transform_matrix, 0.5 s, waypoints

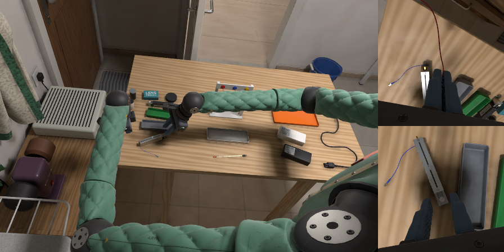R 786 50 67, 28 37 -88, 92 -37 14, 27. L 852 208 102, 7 -17 -98, 91 -39 13, 2. Camera 172 544 1084, 44 -45 -78, -61 -78 11
right matrix: 0.272 0.919 0.284 0.786 0.853 -0.367 0.371 0.050 0.445 0.141 -0.884 0.067; gripper: 0.027
left matrix: 0.407 0.911 0.065 0.852 0.905 -0.392 -0.167 0.208 -0.127 0.127 -0.984 0.102; gripper: 0.002

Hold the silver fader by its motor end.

right matrix: 0.203 0.976 0.085 0.792 0.920 -0.219 0.324 0.047 0.335 0.012 -0.942 0.049
left matrix: 0.407 0.911 0.065 0.852 0.905 -0.392 -0.167 0.207 -0.127 0.127 -0.984 0.102; gripper: 0.000
